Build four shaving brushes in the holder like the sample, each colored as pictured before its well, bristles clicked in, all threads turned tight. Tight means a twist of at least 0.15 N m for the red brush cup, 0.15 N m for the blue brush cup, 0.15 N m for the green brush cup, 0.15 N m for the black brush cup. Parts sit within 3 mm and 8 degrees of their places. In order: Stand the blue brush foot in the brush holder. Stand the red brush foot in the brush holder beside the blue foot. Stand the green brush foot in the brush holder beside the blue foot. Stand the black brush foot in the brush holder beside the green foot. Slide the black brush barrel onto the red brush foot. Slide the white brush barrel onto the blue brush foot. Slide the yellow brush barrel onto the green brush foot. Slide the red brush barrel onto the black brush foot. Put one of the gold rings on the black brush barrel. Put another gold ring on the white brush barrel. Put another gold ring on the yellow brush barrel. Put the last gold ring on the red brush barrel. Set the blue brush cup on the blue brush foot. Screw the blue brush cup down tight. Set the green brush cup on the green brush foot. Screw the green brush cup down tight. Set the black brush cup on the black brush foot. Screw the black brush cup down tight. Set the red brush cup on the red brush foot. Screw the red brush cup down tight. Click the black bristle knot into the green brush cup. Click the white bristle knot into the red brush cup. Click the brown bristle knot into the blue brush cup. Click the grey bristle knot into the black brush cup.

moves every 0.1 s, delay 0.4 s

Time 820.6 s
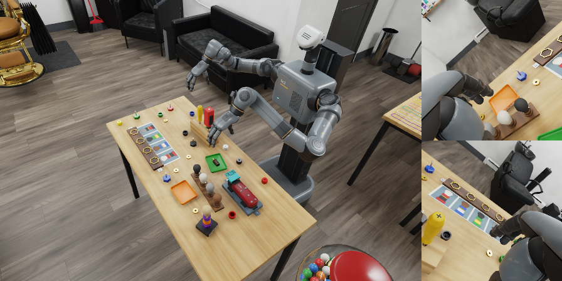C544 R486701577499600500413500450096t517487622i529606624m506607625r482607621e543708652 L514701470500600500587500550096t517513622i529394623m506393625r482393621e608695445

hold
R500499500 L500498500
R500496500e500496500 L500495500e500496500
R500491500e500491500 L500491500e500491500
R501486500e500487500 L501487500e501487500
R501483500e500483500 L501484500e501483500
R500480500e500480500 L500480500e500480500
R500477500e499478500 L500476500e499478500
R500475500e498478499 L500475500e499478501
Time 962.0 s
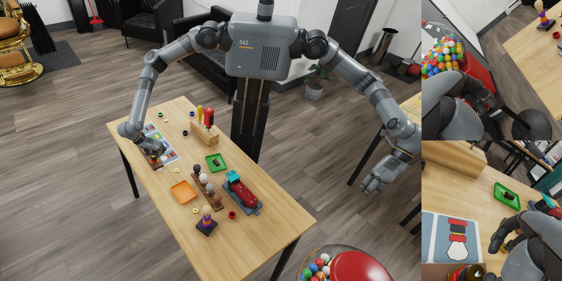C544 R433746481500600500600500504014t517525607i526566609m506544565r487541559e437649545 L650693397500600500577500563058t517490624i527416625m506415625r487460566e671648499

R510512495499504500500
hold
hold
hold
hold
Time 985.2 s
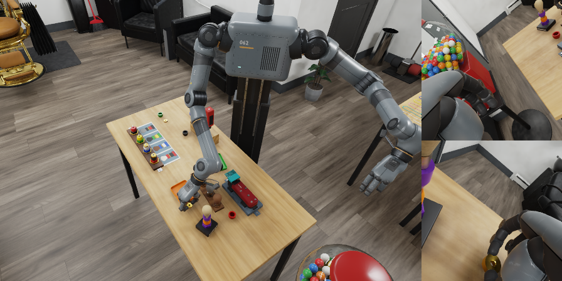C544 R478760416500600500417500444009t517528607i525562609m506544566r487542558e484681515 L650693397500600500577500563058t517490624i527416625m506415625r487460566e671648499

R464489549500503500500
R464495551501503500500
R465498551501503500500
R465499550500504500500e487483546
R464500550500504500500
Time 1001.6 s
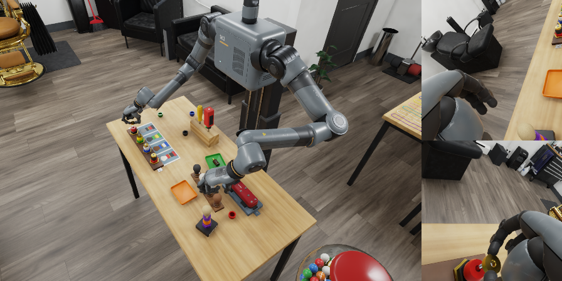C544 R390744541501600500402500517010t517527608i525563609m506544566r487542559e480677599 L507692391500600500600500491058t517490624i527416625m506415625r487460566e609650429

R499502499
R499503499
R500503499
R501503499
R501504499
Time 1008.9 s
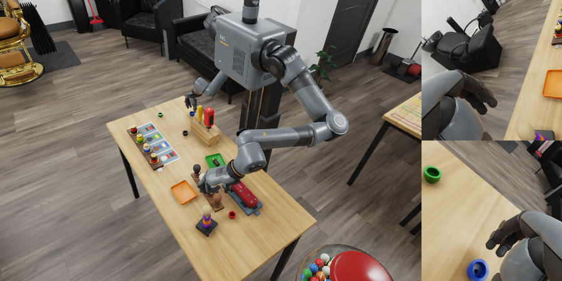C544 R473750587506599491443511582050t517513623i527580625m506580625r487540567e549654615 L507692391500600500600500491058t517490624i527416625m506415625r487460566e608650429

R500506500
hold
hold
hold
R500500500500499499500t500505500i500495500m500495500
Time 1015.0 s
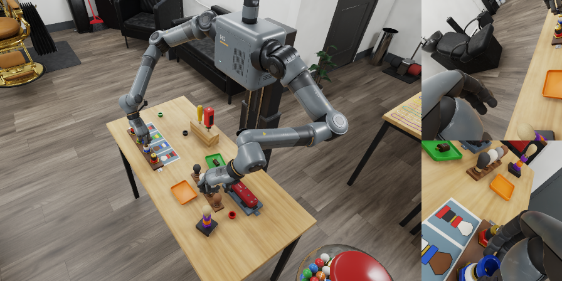C544 R416740503496600506557508418025t517524623i525566625m506567625r487542557e437642583 L507692391500600500600500491058t517490624i527416625m506415625r487460566e608650429

R500505501
R500500500
hold
hold
hold
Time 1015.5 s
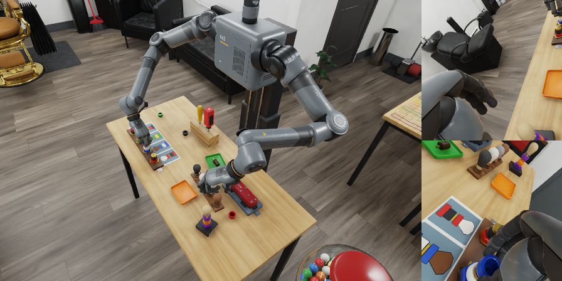C544 R416742503496600506557508418025t517524623i525566625m506567625r487542557e437644583 L507692391500600500600500491058t517490624i527416625m506415625r487460566e608650429

hold
hold
R499501501500517500500t502528491i499485495m500487495r500500501
R498503501500535501500t505543480i498477491m500479490
R498503501500539501500t507548475i498474489m500476488
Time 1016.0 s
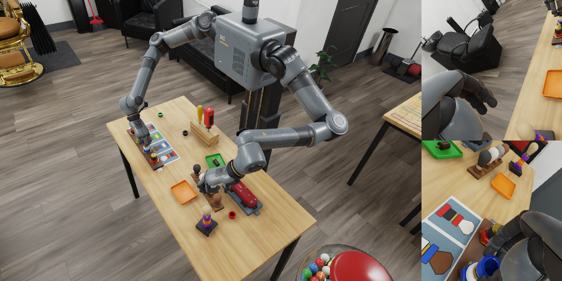C544 R416742503496600506557508418025t517524623i525566625m506566625r487542557e437644583 L507692391500600500600500491058t517490624i527416625m506415625r487460566e608650429

R499502501500536500500t508549474i498472488m500475487r500501499e508503519
R500502500500534499500m500474487
R500502500500535499500
R500502500500537500500
R500502500500545500500
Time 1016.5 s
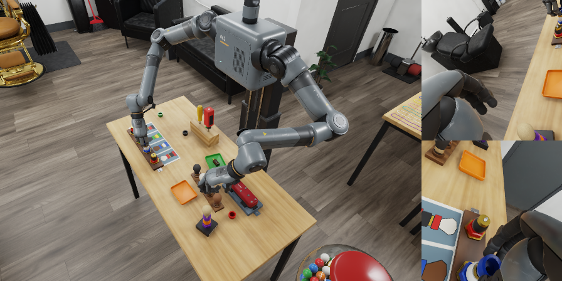C544 R415742502497600508521508403023t516526623i525565625m506566624r487542558e438641589 L507692391500600500600500491058t517490624i527416625m506415625r487460566e608650429

R499502501500552501500
R498502502500557501500
R498502502501557500500
R498502502501557500500e532535470
R499502502501557501500
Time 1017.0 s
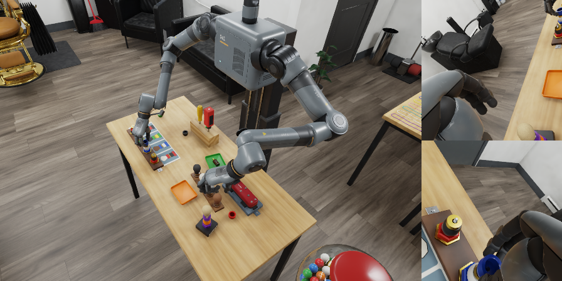C544 R415742502505600507445508417023t515526623i525565625m506566624r486543556e451656598 L507692391500600500600500491058t517490624i527416625m506415625r487460566e608650429

R499502502501557500500
R500502503501557500500e517518450
R501502502501556500500
R501502502501557500500
R501502502501557499500e505498445
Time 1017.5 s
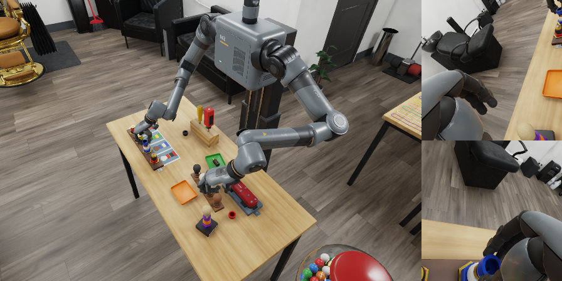C544 R415742503507600498401508507023t515526623i525565625m506566624r486543556e471677587 L507692391500600500600500491058t517490624i527416625m506415625r487460566e608650429

R501502501501557499500
R502502501501556499500
R502502501501554499500
R502502500501535499500
R502502500501514500500
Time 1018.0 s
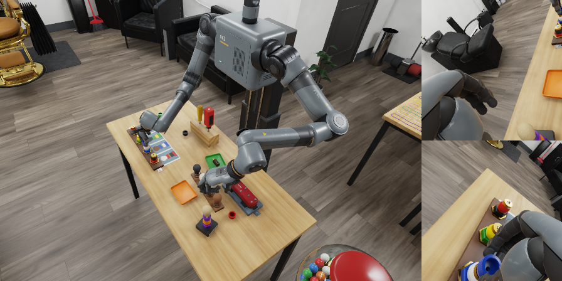C544 R415742503503600492457509590023t515526623i525565625m506566624r486543556e478682560 L507692391500600500600500491058t517490624i527416625m506415625r487460566e609650429

R501501501500503500500t510549473
hold
hold
R500500500500499500500t507541481i498477491m500479490
R500499500500498500500t502517495i499491497m500492497
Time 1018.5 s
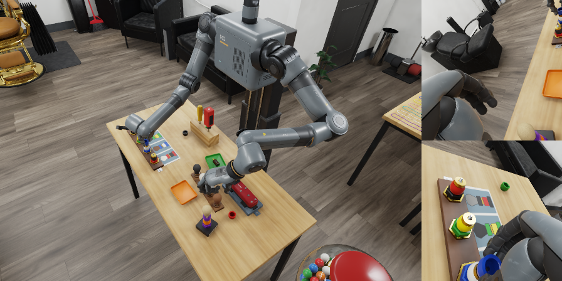C544 R415742503498600493517508598023t515526623i525565625m506566624r486543556e476676542 L507692391500600500600500491058t517490624i527416625m506415625r487460566e608650429

R499499501500498500500t499500500i500501500m500501500
Rt499499500
R500499500500499500500t499499500i500501500m500502500
R500500500500495500500t500499500i500502500m500502500
R499500500499477500500t500496500i500505500m500505500r500500501e502509520
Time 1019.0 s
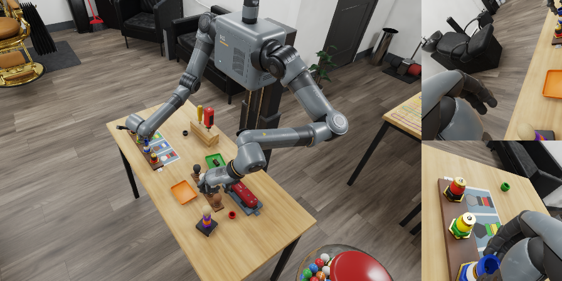C544 R416742503498600492516508598025t518525623i525566625m506566625r486543556e476677542 L507692391500600500600500491058t517490624i527416625m506415625r487460566e608650429

R498500500498457500500t500492500i501509500m500510500r500499505
R499500501498446500500t500494500i501507500m500507500r500497507
R500500500499442500500t500497500m500503500r500498507
R500500499499442499500t500501500r500499505e495502555
R500500499499442499500t500501500r500500503
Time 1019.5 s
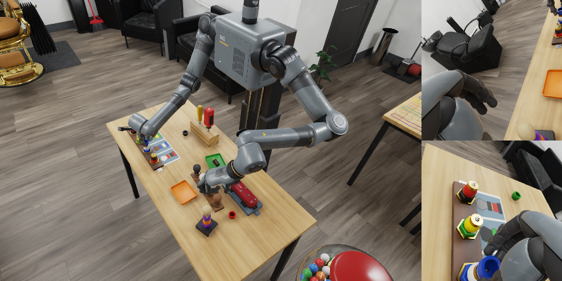C544 R415742503500600492492508599034t517521624i526571625m506571625r486543557e477678546 L507692391500600500600500491058t517490624i527416625m506415625r487460566e609650429

R499501499499442500500r500500502
R500501498499442500500e482484551
R500499498499443500500
R500499499499442499500
R500499499499441499500e469467532
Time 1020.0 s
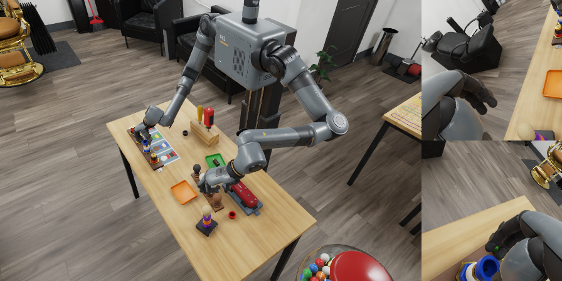C544 R415742503509600495414510550043t517517624i526576625m506576625r487540565e476682573 L507692391500600500600500491058t517490624i527416625m506415625r487460566e608650429

R499499498498443500500
R499498499498445500500
R499498499498447499500
R498498499499453499500
R496497500499458500500
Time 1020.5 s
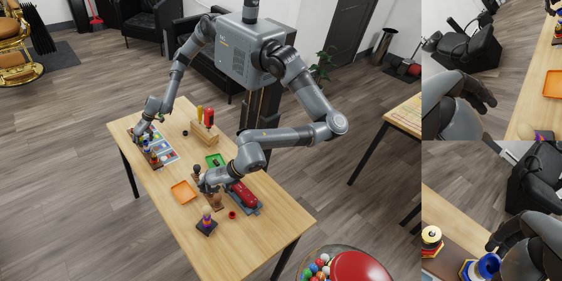C544 R416742503508599508423511437043t517517624i526576625m506576625r487540566e463669595 L507692391500600500600500491058t517490624i527416625m506415625r487460566e608650429

R497498500499461500500
R498498499500461500500e480481474
R499498498500459500500
R499497498500453499500
R500497498500448499500
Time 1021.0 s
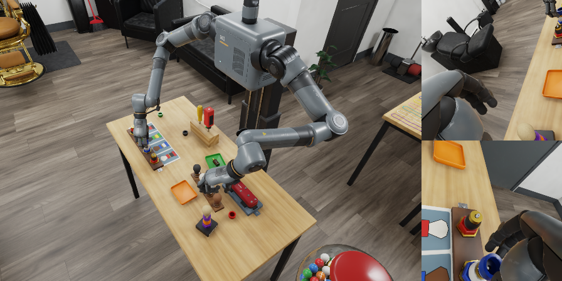C544 R416743503499599511502511401043t517517624i526576625m506576625r487540566e443648594 L507692391500600500600500491058t517490624i527416625m506415625r487460566e609650429

R500497498499444499500
R500498499500443499500e497503454
R500497499500442499500
R499497499501441500500
R499498499501442501500e501498463
